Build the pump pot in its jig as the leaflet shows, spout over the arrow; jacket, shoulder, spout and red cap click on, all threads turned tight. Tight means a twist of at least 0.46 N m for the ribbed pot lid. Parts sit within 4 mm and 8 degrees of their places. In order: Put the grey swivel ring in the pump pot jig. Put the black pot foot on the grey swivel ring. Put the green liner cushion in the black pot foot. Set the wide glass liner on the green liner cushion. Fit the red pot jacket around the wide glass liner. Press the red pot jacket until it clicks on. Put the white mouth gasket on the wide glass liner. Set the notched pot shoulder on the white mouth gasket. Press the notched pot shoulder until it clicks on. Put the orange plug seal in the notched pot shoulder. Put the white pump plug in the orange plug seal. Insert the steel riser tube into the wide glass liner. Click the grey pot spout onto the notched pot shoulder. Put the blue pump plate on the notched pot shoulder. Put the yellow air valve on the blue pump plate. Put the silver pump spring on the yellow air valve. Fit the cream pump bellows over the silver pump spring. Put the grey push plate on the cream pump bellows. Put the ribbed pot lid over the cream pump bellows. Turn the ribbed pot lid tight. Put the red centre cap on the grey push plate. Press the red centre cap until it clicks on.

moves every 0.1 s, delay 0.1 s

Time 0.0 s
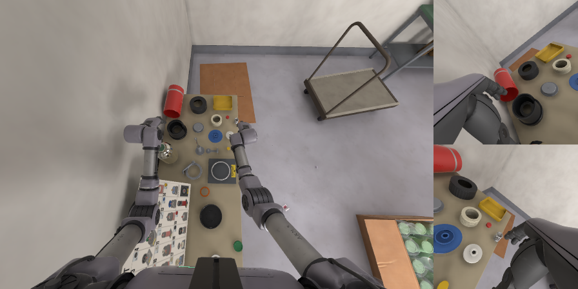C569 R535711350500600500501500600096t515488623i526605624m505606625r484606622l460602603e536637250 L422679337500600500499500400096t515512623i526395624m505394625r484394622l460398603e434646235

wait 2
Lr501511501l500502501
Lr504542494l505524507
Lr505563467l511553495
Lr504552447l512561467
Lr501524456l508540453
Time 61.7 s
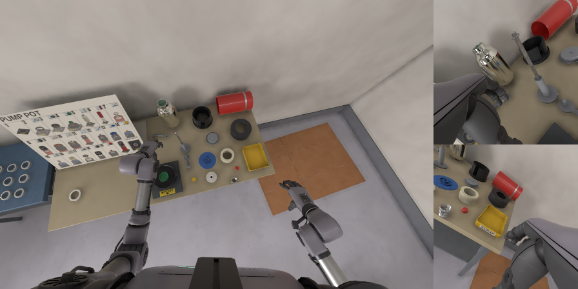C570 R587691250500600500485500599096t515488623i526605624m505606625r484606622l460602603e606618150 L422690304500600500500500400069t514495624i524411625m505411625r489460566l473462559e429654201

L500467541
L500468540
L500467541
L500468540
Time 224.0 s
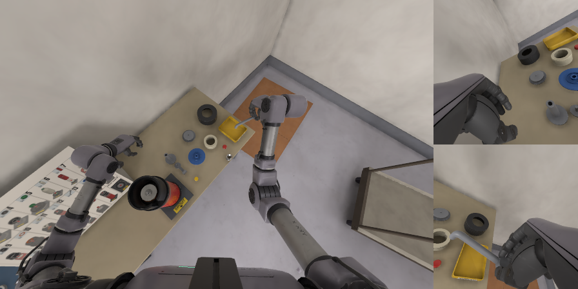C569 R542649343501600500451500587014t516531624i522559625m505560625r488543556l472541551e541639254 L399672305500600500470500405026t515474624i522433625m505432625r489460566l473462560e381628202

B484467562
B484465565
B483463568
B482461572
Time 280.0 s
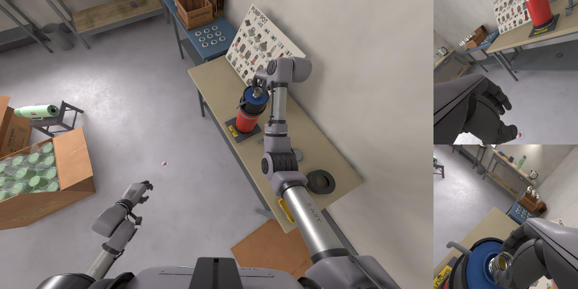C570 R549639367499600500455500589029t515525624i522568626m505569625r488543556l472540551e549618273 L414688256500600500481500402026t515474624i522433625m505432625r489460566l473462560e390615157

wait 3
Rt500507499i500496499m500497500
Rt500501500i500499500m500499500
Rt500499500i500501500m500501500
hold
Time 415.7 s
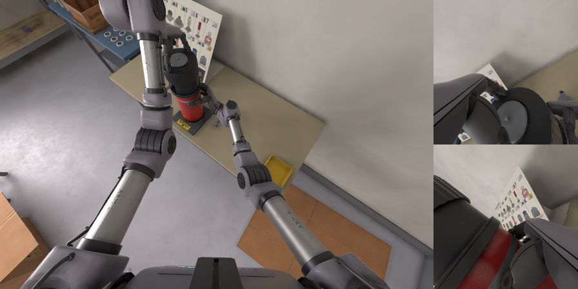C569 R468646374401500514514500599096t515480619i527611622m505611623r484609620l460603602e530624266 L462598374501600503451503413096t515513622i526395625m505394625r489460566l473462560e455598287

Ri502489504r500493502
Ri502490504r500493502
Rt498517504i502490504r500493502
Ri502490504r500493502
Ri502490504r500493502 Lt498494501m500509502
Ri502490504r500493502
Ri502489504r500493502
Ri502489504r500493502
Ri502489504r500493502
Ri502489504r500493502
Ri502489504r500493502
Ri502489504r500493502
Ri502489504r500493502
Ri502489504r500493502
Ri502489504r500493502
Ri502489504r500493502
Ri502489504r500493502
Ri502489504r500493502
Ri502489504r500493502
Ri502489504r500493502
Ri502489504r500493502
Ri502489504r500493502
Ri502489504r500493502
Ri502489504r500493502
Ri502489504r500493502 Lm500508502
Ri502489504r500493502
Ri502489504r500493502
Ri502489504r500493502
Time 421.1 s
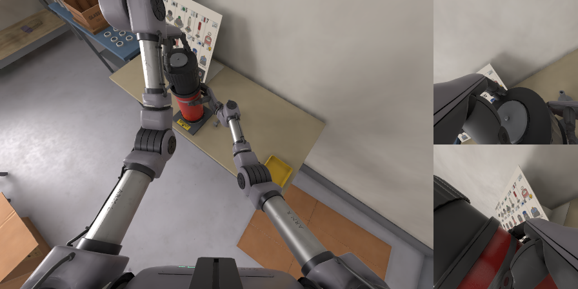C569 R468646374401500515515500599096t515480619i527611622m505611623r484609620l460603602e530624266 L462598374501600503451503413096t515513622i526395625m505393625r489460566l473462560e455598287

Ri502490504r500493502
Ri502490504r500493502
Ri502490504r500493502
Ri502489504r500493502
Ri502490504r500493502
Ri502490504r500493502
Ri502490504r500493502
Ri502490504r500493502
Ri502489504r500493502
Ri502490504r500493502
Ri502490504r500493502
Ri502490504r500493502
Ri502490504r500493502
Ri502489504r500493502
Ri502490504r500493502
Ri502490504r500493502
Ri502490504r500493502 Lm500509503
Ri502490504r500493502
Ri502489504r500493502
Ri502490504r500493502
Ri502490504r500493502
Ri502490504r500493502
Ri502490504r500493502
Ri502489504r500493502
Rt497517504i502490504r500493502
Ri502490504r500493502
Ri502490504r500493502
Ri502490504r500493502 L501519496497501500500
Ri502489504r500493502 L501515497498499500500
R498502496499498500500i502490504r500493502 L501514496498498500500
R499502496499496500500i502490504r500493502 L501514496498498500500t500494502
R500502496500496500500i502490504r500493502 L502514496497498501500t502494502
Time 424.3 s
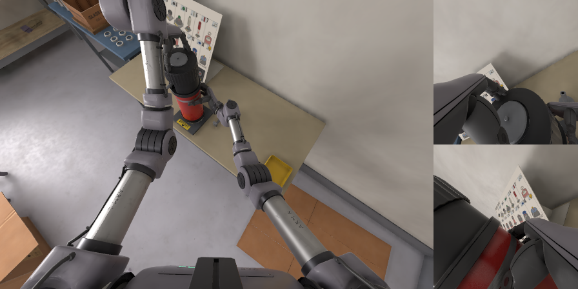C569 R468646374401500514514500599096t515480619i527611622m505611623r484610620l460603602e530623266 L462598374501600504453504412096t512513622i526395625m505394626r489460566l473462560e456598287

R500502496500496500500t499516504i502490504r500492502 L502514496497498501500
R501502496500495500500i502490504r500492502 L502514495498498500500t503495501m500508502
R501502496500495500500i502489504r500492502 L502515495497498500500t504495501
Rt498516504i502489504r500493502
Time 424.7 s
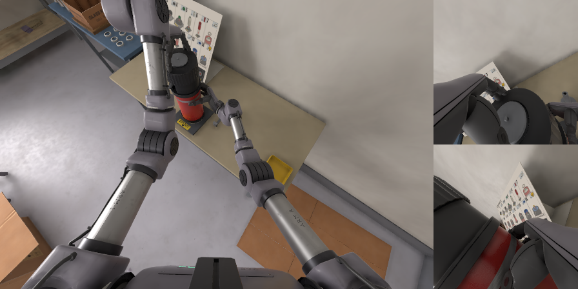C569 R468646374401500510510500599096t515480619i527612622m505611623r484610620l460603602e532621269 L462598373501600504457504410096t513513622i526395625m505394626r489460566l473462560e457599287

Ri501489504r500493502
Ri501489504r500493502 Lt504496502
Ri501489504r500493502
Ri501489504r500493502 Lt504496501m500507501
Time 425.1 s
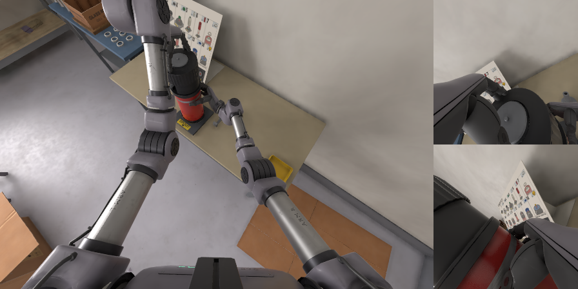C569 R468646374400499508508499600096t515480619i527611622m505611623r484610620l460603602e532620270 L463598373501600504458504409096t513513622i526395625m505395626r489460566l473462560e457599287

Ri501489504r500493502 Lt505496501
Ri501489504r500493502 Lm500506501
Ri501489504r500493502
Ri501489504r500493502 L503514496498500500500
Ri501489504r500493502 Lm500506502
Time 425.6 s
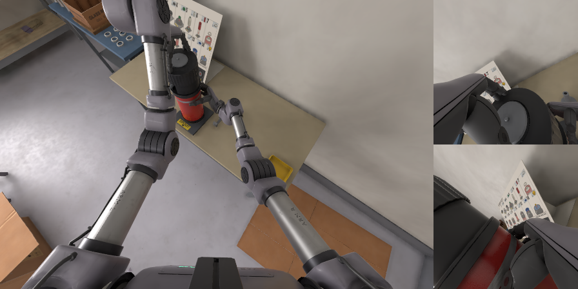C569 R468646373400499508508499600096t515480619i527611622m505611623r484610620l460603602e532620270 L462598373501600503458503409096t514513622i526395625m505395625r489460566l473462560e457599287

Ri501489504r500493502 Lt505495501m500505502
Ri501489504r500493502
Ri501489504r500493502
Ri501489504r500493502
Ri501489504r500493502 Lm500505501
Ri501489504r500493502 Lm500504501
Ri501489504r500493502
Ri501489504r500493502
Ri501489504r500493502
Rt499516504i501489504r500493502 Lm500503502
Ri501489504r500493502
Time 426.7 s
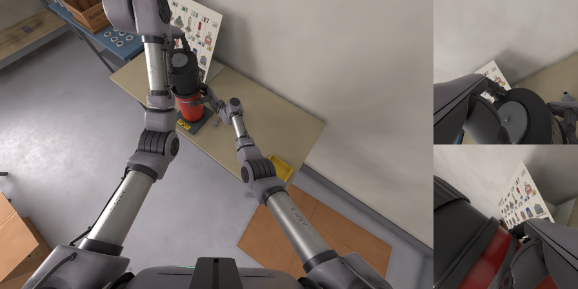C569 R468646373400499508508500600096t515480620i527611622m505611623r484610620l460603602e533620270 L462598373501600503458503409096t516512622i526395625m505395626r489460566l473462560e458599287

Ri501489504r500493502
Ri501489504r500493502
Ri501489504r500493502 Lm500502501
Ri501489504r500493502
Ri501489504r500493502
Rt499515504i501489504r500493502
Ri501489504r500493502 Lm500501501
Ri501489504r500493502
Ri501489504r500493502
Ri501489504r500493502 Lt503496502
Ri501489504r500493502
Ri501489504r500493502 Lt503496501m500500501
Ri501489504r500493502
Ri501489504r500493502
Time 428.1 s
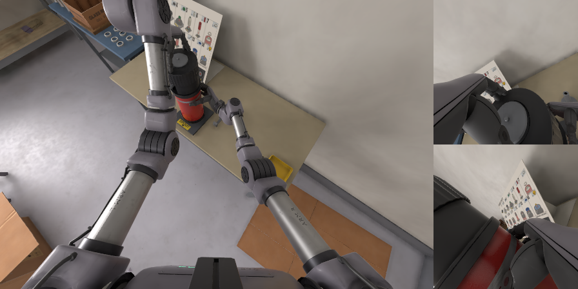C569 R468646373400499508508500600096t515480619i527611622m505611623r484610620l460603602e533620270 L463598373501600503458503409096t516512622i526395625m505395625r489460566l473462560e458599287

Ri501489504r500493502 Lm500499501
Ri501489504r500493502
Ri501489504r500493502
Ri501489504r500493502 Lt502497501
Ri501489504r500493502
Ri501489504r500493502 Lm500499501
Ri501489504r500493502 Lt502496501
Ri501489504r500493502
Ri501489504r500493502 Lm500498500
Ri501489504r500493502
Ri501489504r500493502 Lm500498500
Ri501489504r500493502
Ri501489504r500493502
Ri501489504r500493502 Lm500498501
Ri501489504r500493502
Ri501489504r500493502
Ri501489504r500493502
Ri501489504r500493502
Ri501489504r500493502 Lm500497501
Ri501489504r500493502
Ri501489504r500493502
Ri501489504r500493502 Lm500497500
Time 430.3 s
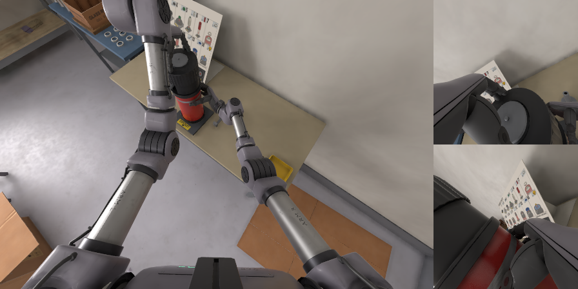C569 R468646373400499508508500600096t515480619i527611622m505611623r484610620l460603602e533620270 L462598373501600503459503409096t515511622i526395625m505394625r489460566l473462560e458599287

Ri501489504r500493502
Ri501489504r500493502
Ri501489504r500493502
Ri501489504r500493502
Ri501489504r500493502
Ri501489504r500493502
Ri501489504r500493502 Lm500496500
Ri501489504r500493502
Ri501489504r500493502
Ri501489504r500493502 Lt502497501
Ri501489504r500493502
Ri501489504r500493502
Rt500514504i501489504r500493502
Ri501489504r500493502
Ri501489504r500493502
Ri501489504r500493502
Ri501489504r500493502
Ri501489504r500493502 Lm500495500
Ri501489504r500493502
Ri501489504r500493502
Ri501489504r500493502
Ri501489504r500493502
Rt499514504i501489504r500493502
Ri501489504r500493502
Ri501489504r500493502
Ri501489504r500493502
Ri501489504r500493502 Lm500495500
Ri501489504r500493502
Ri501489504r500493502
Ri501489504r500493502
Ri501489504r500493502 Lm500494500
Ri501489504r500493502
Ri501489504r500493502
Ri501489504r500493502
Ri501489504r500493502
Ri501489504r500493502
Rt499514503i501489504r500493502
Ri501489504r500493502
Ri501489504r500493502
Ri501488504r500493502
Ri501488504r500493502
Ri501488504 Lm500495500
Ri501488504
Ri501488504m500490502
Ri501488504
Rt498513503i501488504
Ri501488504
Ri501488504
Ri501488504
Ri501488504
Ri501488504
Ri501488504
Rt498512503i501488504
Ri501488504
Ri501488504
Ri501488504
Ri501488504
Ri501488504
Ri501488504
Ri501488504
Ri501488504
Ri501488504
Ri501488504
Ri501488504
Ri501488504 Lm500496500
Ri501488504
Ri501488504
Ri501488504
Ri501488504
Ri501488504
Ri501488504
Ri501488505
Ri501488505
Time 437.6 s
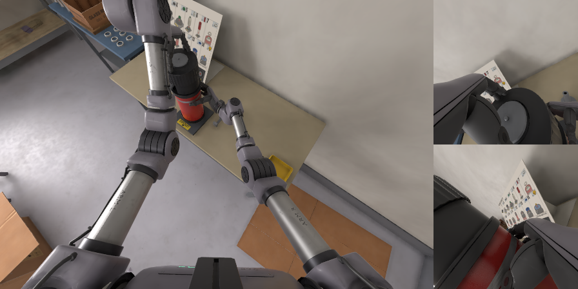C569 R468646373400500507507499600096t515481620i527611622m505612623r483611620l460603602e533620270 L463598373501600503459503409096t515511623i526395625m505393625r489460566l473462560e458599287

Ri501488505
Rt498512503i501488505
Ri501488504
Ri501489504
Ri501488504
Ri501489504
Ri501489504
Ri501489504
Ri501489504 Lm500496500
Ri501489504
Ri501489504 Lm500496500
Ri501489504 Lm500496500
Ri501489504 Lm500496499
Ri501488504
Ri501488504
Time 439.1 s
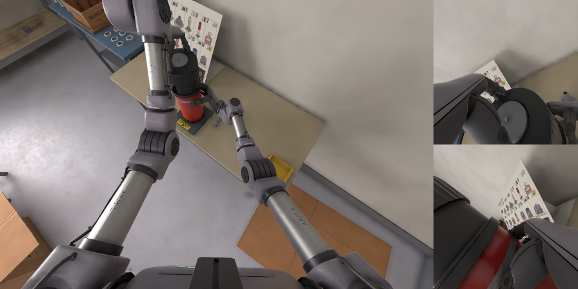C569 R468646373400499508508500600096t515480619i527612622m505611624r484610620l460603602e533620270 L463598373501600503459503409096t515511623i526395625m505394625r489460566l473462560e458599287

Ri501489504
Ri501489504
Ri501489504 Lm500496501
Ri501489504
Ri501489504
Ri501489504
Ri501489504
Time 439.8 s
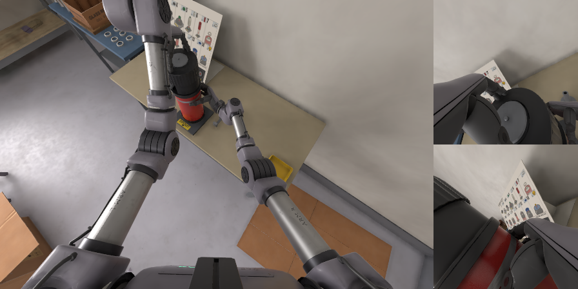C569 R468646373400499508508500600096t515480619i527612622m505611624r484610620l460603602e533620270 L463598373501600503459503409096t515511623i526395625m505394625r489460566l473462560e458599287

Ri501489504
Ri501489504
Ri501489504
Ri501489504
Rt499512503i501489504
Ri501489504
Ri501489504
Ri501489504
Ri501489504
Ri501489504
Ri501489504
Ri501489504
Ri501489504
Ri501489504
Ri501489504 Lm500496501
Ri501489504
Ri501489504
Ri501489504 Lm500496500
Ri501489504
Ri501489504
Ri501489504
Ri501489504
Ri501489504
Ri501489504
Ri501489504
Ri501489504
Ri501489504
Ri501489504
Ri501489504 Lm500496500
Ri501489504 Lm500496499
Ri501489504
Ri501489504
Ri501489504
Ri501489504r500494502 Lm500496500
Ri501489504
Ri501489504r500493502
Ri501489504r500493502
Ri501489504r500493502 Lm500496501
Ri501489504r500493502
Ri501489504r500493502
Ri501489504r500493502
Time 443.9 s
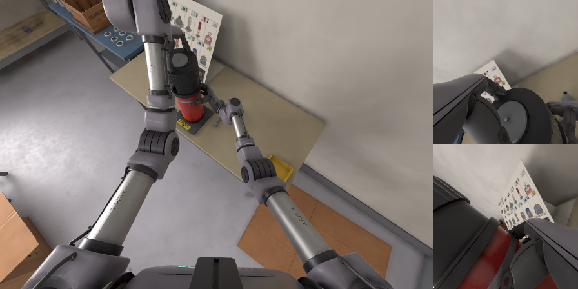C569 R468646373400499508508500600096t515480619i527612622m505611624r484610620l460603602e533620270 L463598373501600503459503409096t515511623i526395625m505394625r489460566l473462560e458599287

Ri501489504r500493502
Ri501489504r500493502
Ri501489504r500493502
Ri501489504r500493502 L502515497
Ri501489504r500493502 L500514497
Ri501489504r500493502 L499514497
R500502496499501500500i501489504r500493502 L500515497498502500500
R501502495499502500500i501489504r500493502 L500515497498503500500t501497500
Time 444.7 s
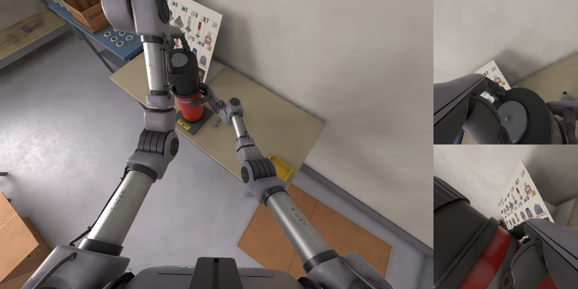C569 R468646373400499508508500600096t515480619i527611622m505611624r484609620l460603602e533620270 L462598373501600503458503409096t516511623i526395625m505393625r489460566l473462560e457599287

R501502495500502499500i501489504r500493502 L501515497499504500500
R501502495500503499500t500512503i501489504r500493502 L502515497499504500500t499497500
R501502495500504500500i501489504r500493502 L502515497499504500500t498497501
R501502495i501489504r500493502 Lt497497501
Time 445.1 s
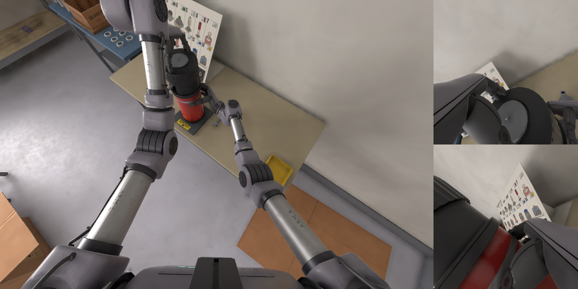C569 R468646373401500512512500599096t515480619i527611622m505611624r484610621l460603602e531623267 L462598373501600503454503411096t518511622i526395625m505393625r489460566l473462560e456598287

R502502496500500500500i501489504r500493502 L502514497498501500500
Ri501489504r500493502 L502515497498499500500t497496501
R502502497500498499500i501489504r500492502 L502515497499499500500t497497501m500497500
R502502497499497500500i501489504r500492502 L502514497499499500500
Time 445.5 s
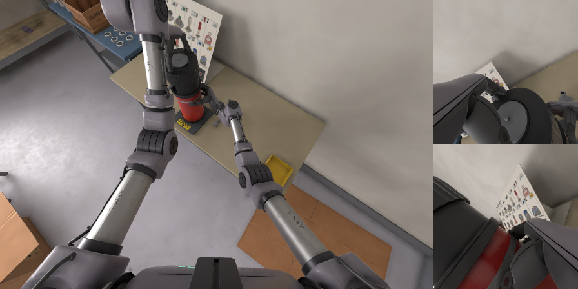C569 R469646373401499512512500599096t515480619i527612622m505611624r484610621l460603602e531624266 L463598373501600503455503411096t516511622i526395625m505393625r489460566l473462560e457598287

R502502498499497500500i501489504r500493502 L502514498498498500500
R502502498500497500500i501489504r500493502 L501514497498498500500
R502502498500496499500i501489504r500493502 L501514497499498500500
Ri501489504r500493502
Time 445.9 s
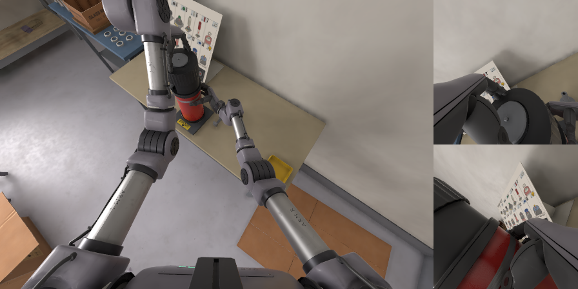C569 R469646373400499509509499600096t515480620i527611622m505610624r484609621l460603602e532621269 L463598373501600503458503409096t513511623i526395625m505393625r489460566l473462560e457598287

Ri501489504r500493502 L501514497499499500500
R501502497499498500500i501489504r500493502 L500514497t502497500
Ri501489504r500493502
Ri501489504r500493502 Lt503497501
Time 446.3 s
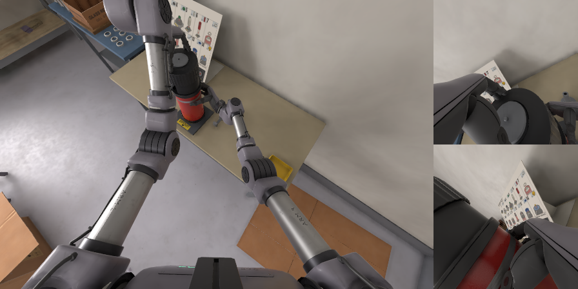C569 R469646374400499508508499600096t515480620i527611622m505610624r484609621l460603602e533620270 L463598373501600503459503409096t513511622i526395625m505393625r489460566l473462560e458599287

Ri501489504r500493502 Lt503497501
Ri501489504r500493502 L500514498499500500500m500498501
Ri501489504r500493502 Lt504497501
Ri501489504r500493502 Lm500498501
Ri501489504r500493502
Rt498512503i501489504r500493502 Lt504497501m500499500
Ri501489504r500493502
Ri501489504r500493502
Ri501489504r500493502
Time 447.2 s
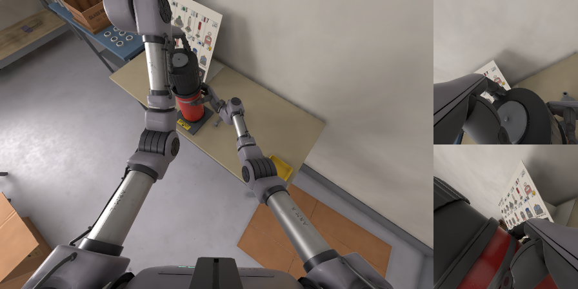C569 R469646374400500507507499600096t515480620i526611622m505610624r484609621l460603602e533620271 L463598373501600503459503409096t514512622i526395625m505393625r489460566l473462560e458599287

Ri501489504r500493502 Lt504497501
Ri501489504r500493502 Lm500499501
Ri501489504r500493502
Ri501489504r500493502
Ri501489504r500493502
Ri501489504r500493502 Lt505497501
Ri501489504r500493502
Ri501489504r500493502
Ri501489504r500493502
Ri501489504r500493502
Ri501489504r500493502
Ri501489504r500493502
Ri501489504r500493502 Lm500500502
Ri501489504r500493502
Ri501489504r500493502 Lm500500501
Ri501489504r500493502
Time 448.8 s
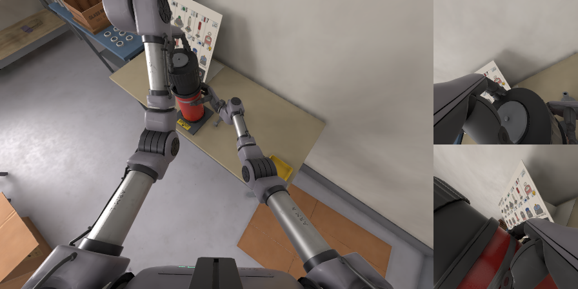C569 R469646374400500507507500600096t515480620i526611622m505610624r484609621l460603602e533620271 L463598373501600503458503409096t515511623i526395625m505393626r489460566l473462560e458599287

Ri501489504r500493502
Ri501489504r500493502
Ri501489504r500493502
Ri501489504r500493502
Ri501489504r500493502
Ri501489504r500493502
Ri501489504r500493502 Lm500501501
Ri501489504r500493502
Ri501489504r500493502
Ri501489504r500493502
Ri501489504r500493502
Ri501489504r500493502
Ri501489504r500493502
Ri501489504r500493502
Ri501489504r500493502
Ri501489504r500493502
Ri501489504r500493502 Lt503497500m500501500
Ri501489504r500493502
Rt498512503i501489504r500493502
Ri501489504r500493502 L501514497
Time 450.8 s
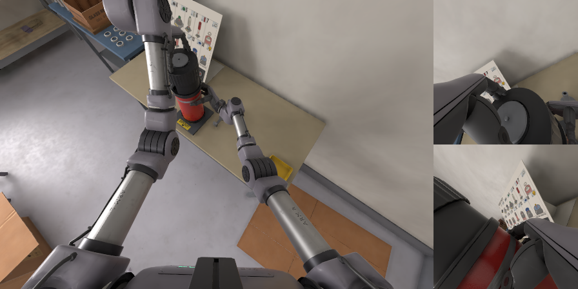C569 R469646374400500507507500600096t515480620i526611622m505610624r484609621l460603602e533620271 L463598373501600502458502409096t515511622i526395625m505393625r489460566l473462560e458598287

Ri501489504r500493502
Ri501489504r500493502 Lm500502502
Ri501489504r500493502
Ri501489504r500493502
Ri501489504r500493502
Ri501489504r500493502 Lm500503502
Ri501489504r500493502
Ri501489504r500493502
Ri501489504r500493502
Ri501489504r500493502
Ri501489504r500493502 Lm500503501
Ri501489504r500493502
Ri501489504r500493502
Ri501489504r500493502
Ri501489504r500493502
Ri501489504r500493502
Ri501489504r500493502
Ri501489504r500493502
Ri501489504r500493502
Ri501489504r500493502
Ri501489504r500493502
Ri501489504r500493502
Ri501489504r500493502
Ri501489504r500493502
Ri501489504r500493502
Ri501489504r500493502
Ri501489504r500493502
Ri501489504r500493502
Ri501489504r500493502 Lm500504501
Ri501489504r500493502
Ri501489504r500493502
Ri501489504r500493502 Lt503496501
Ri501489504r500493502
Ri501489504r500493502
Ri501489504r500493502
Ri501489504r500493502
Ri501489504r500493502
Ri501489504r500493502 Lm500504502
Ri501489504r500493502
Ri501489504r500493502
Ri501489504r500493502
Ri501489504r500493502
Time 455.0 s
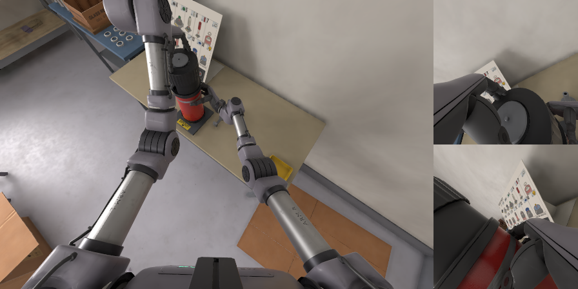C569 R469646374400500507507500600096t515480620i526611622m505610624r484609621l460603602e533620271 L463598373501600503459503409096t515512622i526395625m505394625r489460566l473462560e458599287

Ri501489504r500493502
Ri501489504r500493502
Ri501489504r500493502
Ri501489504r500493502
Ri501489504r500493502
Ri501489504r500493502 Lt502496501
Ri501489504r500493502
Ri501489504r500493502
Ri501489504r500493502
Ri501489504r500493502
Ri501489504r500493502
Ri501489504r500493502
Ri501489504r500493502
Ri501489504r500493502
Ri501489504r500493502
Ri501489504r500493502
Ri501489504r500493502
Ri501489504r500493502
Rt499512503i501489504r500493502
Ri501489504r500493502
Ri501489504r500493502
Ri501489504r500493502
Ri501489504r500493502
Ri501489504r500493502
Ri501489504r500493502
Ri501489504r500493502
Ri501489504r500493502 Lt503496502
Ri501489504r500493502
Ri501489504r500493502 Lt503496501
Ri501489504r500493502
Ri501489504r500493502
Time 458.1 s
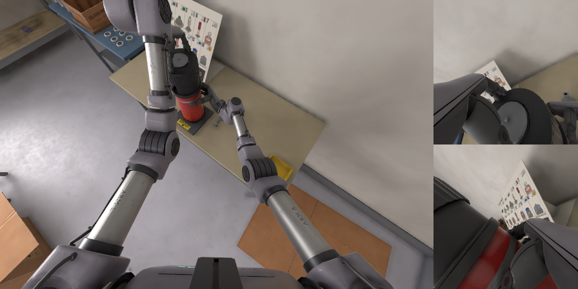C569 R469646374400500507507500600096t515480620i526611622m505610624r484609621l460603602e533619271 L463598373501600503459503409096t515512622i526395625m505394625r489460566l473462560e458599287

Ri501489504r500493502 Lm500503501
Ri501489504r500493502
Ri501489504r500493502
Ri501489504r500493502
Ri501489504r500493502
Ri501489504r500493502
Ri501489504r500493502
Ri501489504r500493502
Ri501489504r500493502
Ri501489504r500493502
Ri501489504r500493502
Ri501489504r500493502
Ri501489504r500493502
Ri501489504r500493502
Ri501489504r500493502
Ri501489504r500493502
Ri501489504r500493502
Ri501489504r500493502
Ri501489504r500493502
Ri501489504r500493502
Ri501489504r500493502
Ri501489504r500493502
Ri501489504r500493502
Ri501489504r500493502 Lm500503502
Ri501489504r500493502
Ri501489504r500493502
Ri501489504r500493502
Ri501489504r500493502
Ri501489504r500493502
Ri501489504r500493502
Ri501489504r500493502
Ri501489504r500493502
Ri501489504r500493502
Ri501489504r500493502
Ri501489504r500493502
Ri501489504r500493502 Lm500503501
Ri501489504r500493502
Ri501489504r500493502
Ri501489504r500493502
Ri501489504r500493502
Ri501489504r500493502
Ri501489504r500493502
Ri501489504r500493502
Ri501489504r500493502
Ri501489504r500493502
Ri501489504r500493502
Ri501489504r500493502
Ri501489504r500493502
Ri501489504r500493502
Ri501489504r500493502
Ri501489504r500493502
Ri501489504r500493502
Ri501489504r500493502
Ri501489504r500493502
Ri501489504r500493502
Ri501489504r500493502
Ri501489504r500493502
Ri501489504r500493502 Lt502496501
Ri501489504r500493502 Lm500503501
Ri501489504r500493502
Ri501489504r500493502
Ri501489504r500493502
Ri501489504r500493502
Ri501489504r500493502
Ri501489504r500493502
Ri501489504r500493502
Ri501489504r500493502
Ri501489504r500493502
Ri501489504r500493502
Ri501489504r500493502
Ri501489504r500493502
Ri501489504r500493502
Ri501489504r500493502
Ri501489504r500493502
Rt499509502i501492503m500494501r500495502
Rt500503501i500497501m500498500r500498501 L500514496
Rt500499500i500501500m500501500r500500499 L499514496
Rr500501499l500501499 L499514497498501500500
Rt500499499i500501499m500501499l500502499 Lm500504502
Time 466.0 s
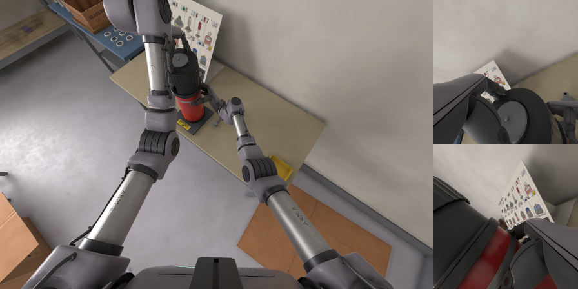C569 R469646374400500507507500600096t515479619i527611622m505611623r484610621l460603602e533619271 L463598373501600503459503409096t515512622i526395625m505393625r489460566l473462560e458599287

Ri500501499m500501499r500501499
Rt500497497i500504497m500503497r500503498l499503498
Rt500494497i501510493m500506496r499507495l499506496 L500511497499499500500
R501501496t500492497i502513490m500508494r499509494l498509493 L499508498
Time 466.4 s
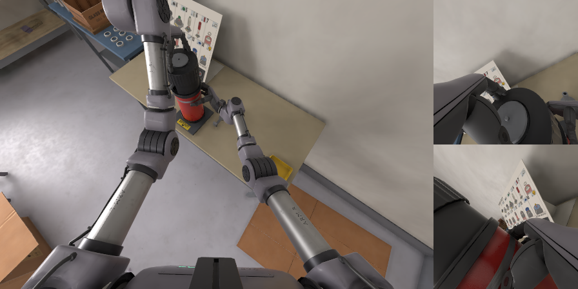C569 R469646373400500506506500600096t515478618i527612621m505613622r483611619l459606601e533619271 L463598373501600503458503409096t516512622i526395625m505393625r489460566l473462560e457598287

R508501497t500491493i501510488m500510492r499508494l498510491 L499502499500500500500t501497501
R517500498t500491492i501509490m500510491r499508493 L499494500m500505501
R527500498t500491492i501508492m500511491r499508493l498508492 L500486501500500501500
R533500498t500494495i501508494m500510492r499512490l498511488 L501481501499500501500t499501501m500500499
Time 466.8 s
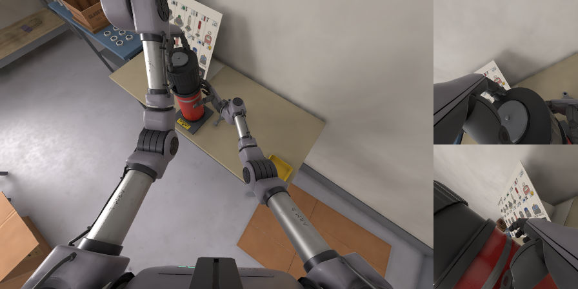C569 R473646373400500506506500600096t515468612i528624610m505624613r482622612l457615594e535622270 L462597373501600503458503409096t517509623i526395625m505396627r489460566l473462560e457597288

R536500498 L501481501498500501500t499503500m500497499
R535500497m500503497 L500483500498500501500
R529500497i500501499 L500489500
R520500498 Lt499501500m500499500
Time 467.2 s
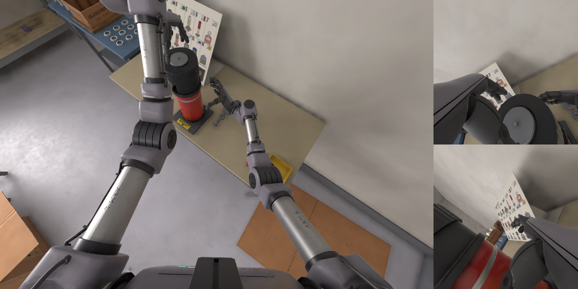C569 R487646372400500506506500600096t515463608i529632605m505633606r481633602l455624583e541628266 L462589374500600500458500409096t516512623i526395625m505395626r489460566l473462560e457590290

R511501499
R503500500
hold
hold
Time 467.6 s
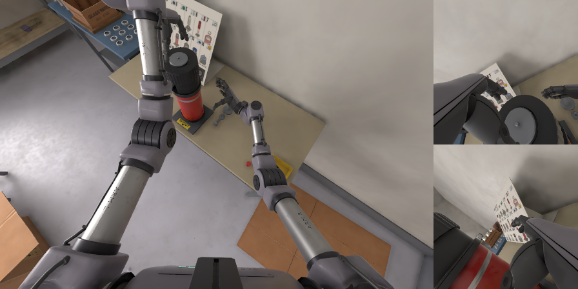C569 R493646371400500506506500600096t515463608i529632604m505633605r481633602l455624583e544630265 L462588374500600500458500409096t515513623i526395625m505394626r489460566l473462560e457590290

L500500500
hold
R500500501
hold
R500500501
hold
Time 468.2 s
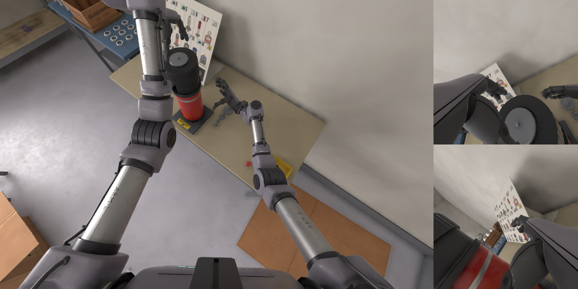C569 R493646372400500506506500600096t515463608i529632604m505633605r481633602l455624583e544629265 L462588374500600500458500409096t515513623i526395625m505394626r489460566l473462560e457590290

hold
R510500493501499496500
R522499486501498491500
R535498478501498486500
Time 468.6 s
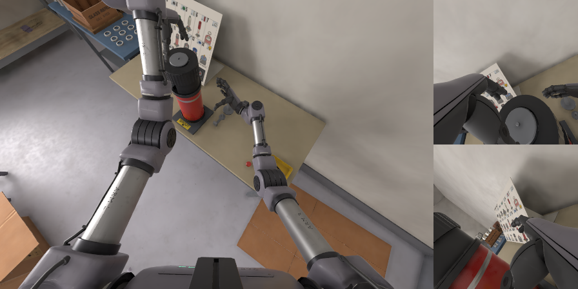C569 R495646370400504505505499600096t515463608i529632604m505633605r481633602l455624583e545630264 L462588374500600500458500409096t515513623i526395625m505394626r489460566l473462560e457590290

R541498473502497483500
R544499471502497482500
R546500471502496481500
R546503470502496481500
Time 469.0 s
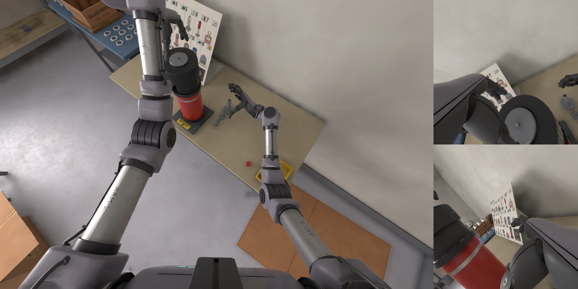C569 R513646359404528502501496600096t515463608i529632604m505633605r481633602l455624583e552639253 L462588374500600500458500409096t515513623i526395625m505394626r489460566l473462560e457590290

R546506471502496481500
R545509471502496480500
R544510471502496480500
R543511471502496481500
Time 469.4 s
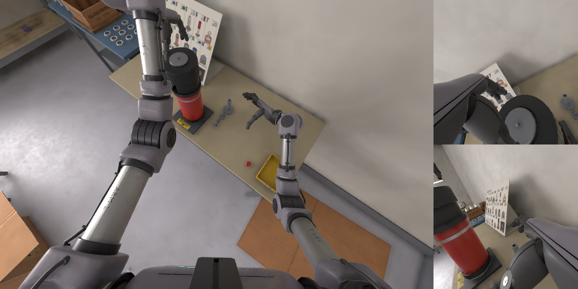C569 R533650346416555499495494600096t515463608i529632604m505633605r481633602l455624583e564643244 L462588374500600500458500409096t515513623i526395625m505394626r489460566l473462560e457590290

R543512471502496481500
R543512471502496481500
R543512471502496481500
R542512471502496481500
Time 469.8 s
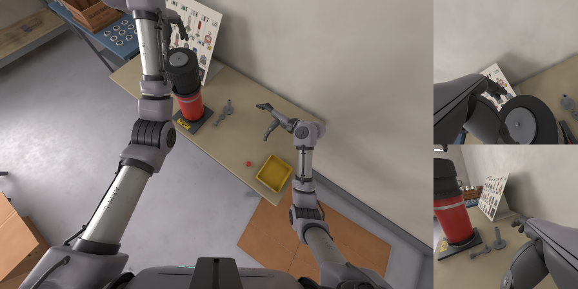C569 R552656334435576498488493599096t515463608i529632604m505633605r481633602l455624583e578644234 L462588374500600500458500409096t515513623i526395625m505394626r489460566l473462560e457590290

R542513471502496481500
R542513471501496481500
R542513471501496481500
R542513472502497481500
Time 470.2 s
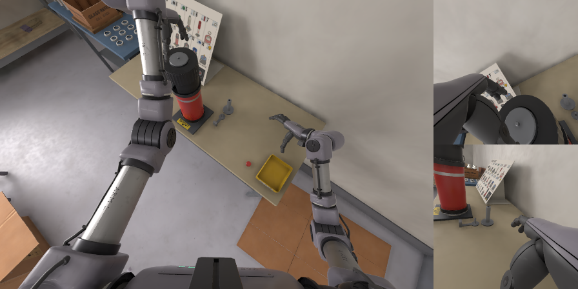C569 R572662321459591497480494598096t515463608i529632604m505633605r481633602l455624583e593642222 L462588374500600500458500409096t515513623i526395625m505394626r489460566l473462560e457590290

R542513472502497481500
R542514471502496481500
R540513472502497482500
R533511477501497485500
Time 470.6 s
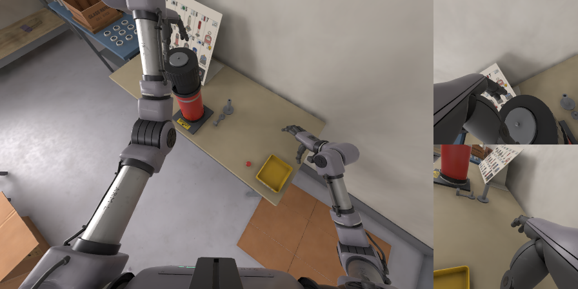C569 R591668309487599499474497597096t515463608i529632604m505633605r481633602l455624583e608634208 L462588374500600500458500409096t515513623i526395625m505394626r489460566l473462560e457590290

R522508484500498490500
R511504492500499494500
hold
R500500500
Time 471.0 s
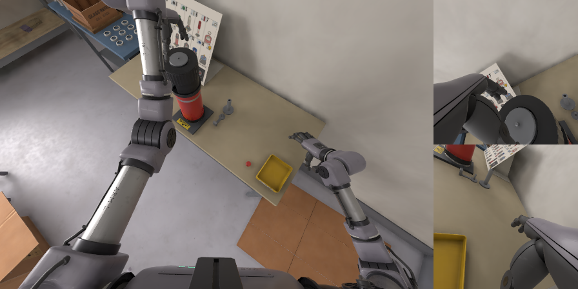C569 R600671303500600500472500596096t515463608i529632604m505633605r481633602l455624583e616626200 L462588374500600500458500409096t515513623i526395625m505394626r489460566l473462560e457590290

hold
hold
R500495500e500494500 L500495500e500494500
R500487500e500486499 L500487500e500486500
R501481501e500480499 L500480500e500480500
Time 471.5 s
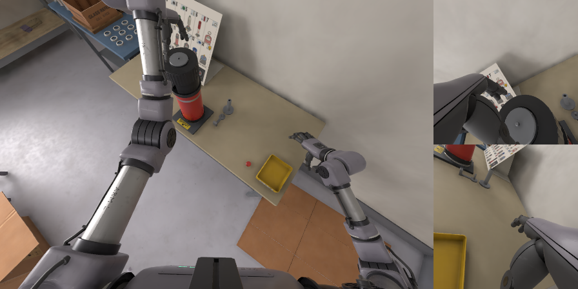C569 R600670303500600500472500596096t515463608i529632604m505633605r481633602l455624583e616625200 L462588374500600500458500409096t515513623i526395625m505394626r489460566l473462560e457589290

R500481501e500480500 L500481500e500480500
R500485500e500485499 L500486500e500485500
L500494500
L500499500
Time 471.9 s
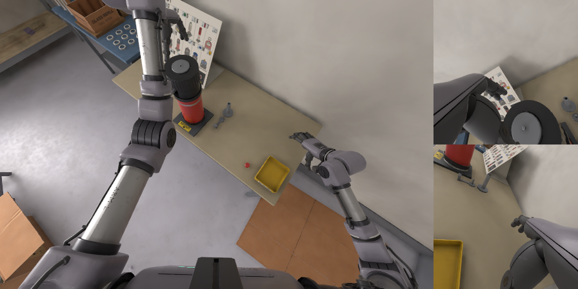C570 R601674303500600500472500596096t515463608i529632604m505633605r481633602l455624583e617630199 L464592373500600500458500409096t515513623i526395625m505394626r489460566l473462560e459593290

hold
hold
hold
B500499499
